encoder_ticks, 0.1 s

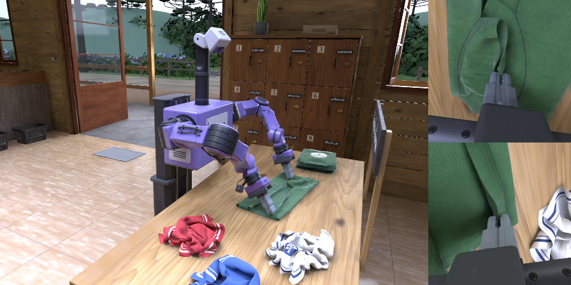R joints 104 29 53 133 -110 -96 64, 426 -99 828, 63 -10 -77, 76 -11 64, 5. L joints 112 83 48 142 -109 -71 -11, 409 254 840, 44 -7 -89, -88 14 -45, 3. Torso joints 699. Base. Camera 715 -1132 1414, -45 85 -29, 88 47 2
3230,2373,2656,3557,801,959,2776,5,3323,2997,2591,3663,811,1244,1925,3,699,0,0,2048

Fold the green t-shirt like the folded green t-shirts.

3220,2357,2642,3556,779,933,2819,0,3305,2997,2576,3666,750,1266,1946,5,699,0,0,2048
